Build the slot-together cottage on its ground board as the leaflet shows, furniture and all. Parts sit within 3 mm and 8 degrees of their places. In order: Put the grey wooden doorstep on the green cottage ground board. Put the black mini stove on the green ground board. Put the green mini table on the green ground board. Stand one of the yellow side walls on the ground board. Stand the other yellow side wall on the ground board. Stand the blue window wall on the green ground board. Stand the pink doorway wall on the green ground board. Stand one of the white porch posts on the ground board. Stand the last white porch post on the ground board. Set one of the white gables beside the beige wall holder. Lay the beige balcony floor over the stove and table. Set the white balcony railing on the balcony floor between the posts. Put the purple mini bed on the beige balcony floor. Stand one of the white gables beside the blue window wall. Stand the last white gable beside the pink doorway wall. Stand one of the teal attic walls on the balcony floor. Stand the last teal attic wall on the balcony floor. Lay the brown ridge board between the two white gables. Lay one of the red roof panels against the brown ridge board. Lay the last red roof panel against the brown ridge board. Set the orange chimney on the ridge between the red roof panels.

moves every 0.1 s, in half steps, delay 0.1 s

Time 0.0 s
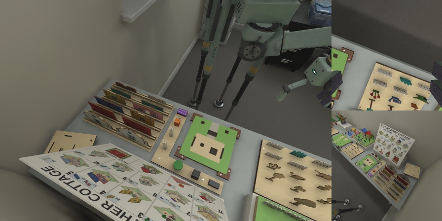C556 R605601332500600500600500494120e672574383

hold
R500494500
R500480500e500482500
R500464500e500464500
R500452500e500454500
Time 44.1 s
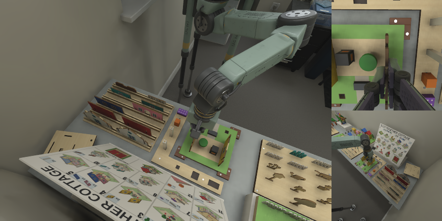C556 R525630318500600500410500543003e596567375

R499508502
R500508500
R500506500
R500506500
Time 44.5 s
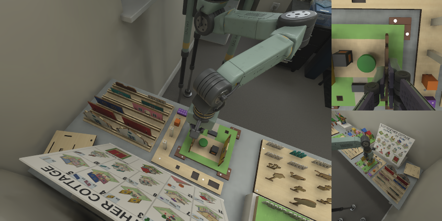C556 R525632318500600499410500543003e597568375

R500508500
R500510500
R500510500
hold
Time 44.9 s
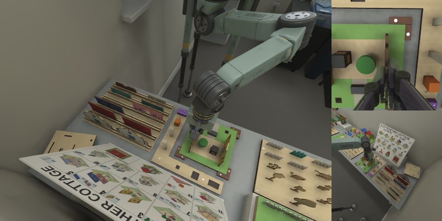C556 R525634318500600499410500543003e597569374

hold
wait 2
E509500
E532500
E564500
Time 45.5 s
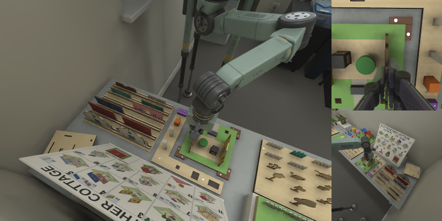C556 R525634318500600499410500543003e597569374

E590500
E599500
E586500
E556500
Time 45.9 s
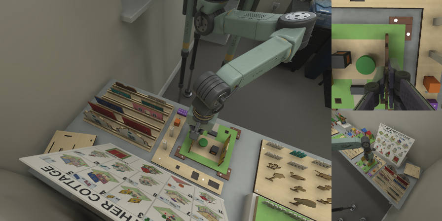C556 R525634318500600499410500543003e597569374

hold
hold
hold
hold
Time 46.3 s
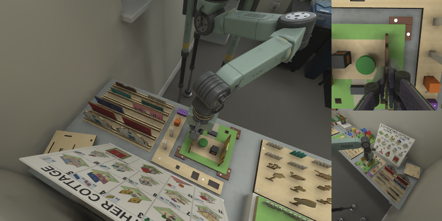C556 R525634318500600499410500543003e597569374

hold
hold
R500502500500500500518
hold
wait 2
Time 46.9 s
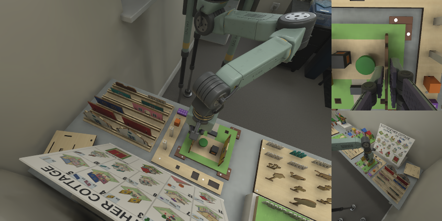C556 R525634318500600500410500543017e597569374

hold
hold
R500496500
R500480500
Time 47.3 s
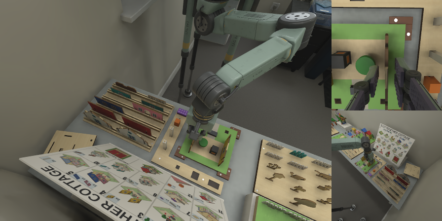C556 R525634318500600499410500543024e597569374

R500464500500502500500
R500458500500506500500
R497460500500512500500
R490468503500524500500
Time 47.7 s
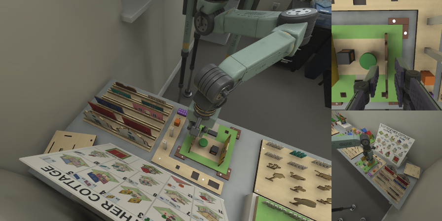C556 R525626318500600499412500547024e596566375

R479478506500532500500
R465486511500538500500
R449492516500538500500
R432496524500540500500
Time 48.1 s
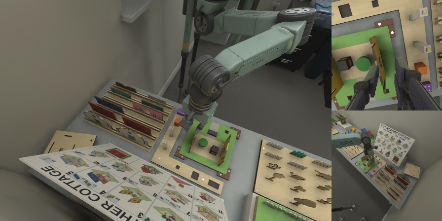C556 R518622320499600499426500568024e592565373

R422500530500538500500
R411498536500538500500
R405496539500538500500
R403496543500538500500
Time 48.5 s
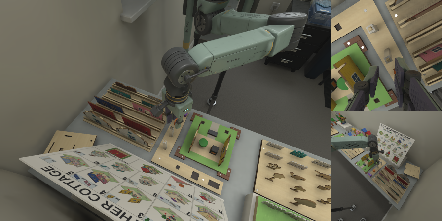C556 R501622327500600500448500585024e582566368

R402498544500536500500
R403500546500536500500
R399502547500538500500
R403506546500538500500
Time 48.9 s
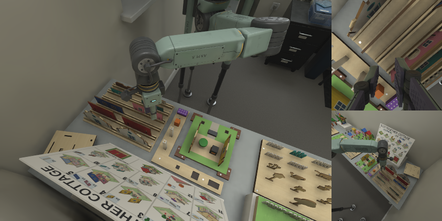C556 R480622337500600500473500596024e566566363

R405508544498538501500
R402506544500538503500
R403502543501538502500
R406498543500538500500
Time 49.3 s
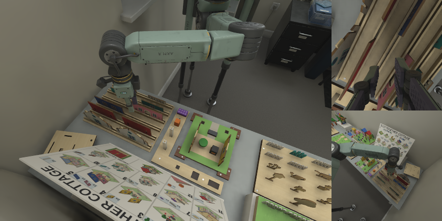C556 R460623346500600500500500600024e549568360

R410498542498538501500
R416498540498536501500
R424502536500538500500
R437510528500536500500
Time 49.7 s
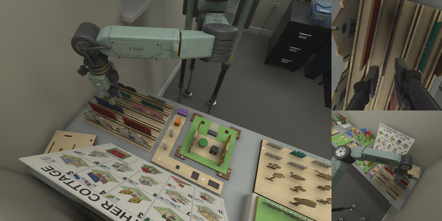C556 R442623354500600500527500596024e532569361

R452516521500534503500
R475522510500522503500
R491524505500510500500
R498518501
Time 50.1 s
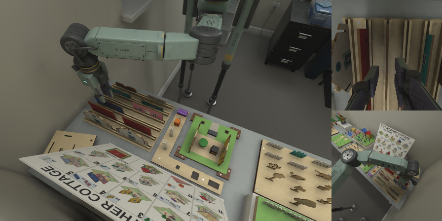C556 R436627357500600500543500590024e526572362

R500506500
hold
hold
R502510499
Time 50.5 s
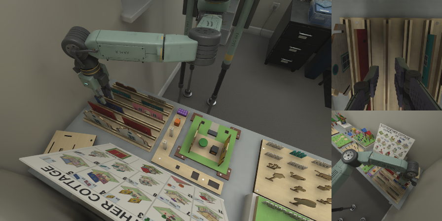C556 R435628357500600500543500590024e526573362

R502520499498502501500
R502530499
R502532499
R500530500
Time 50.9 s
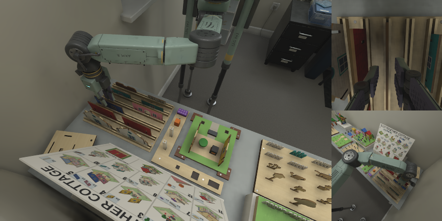C556 R436633357499600499544501590024e527575361

R500520500
R500510500
hold
hold
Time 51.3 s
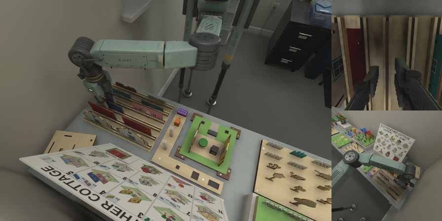C556 R436636357499600499544501590024e527576361

hold
R501500502500500500476
hold
hold
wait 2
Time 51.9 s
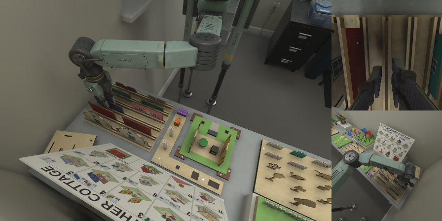C556 R436636357499600499544501590006e527576361

hold
hold
hold
hold
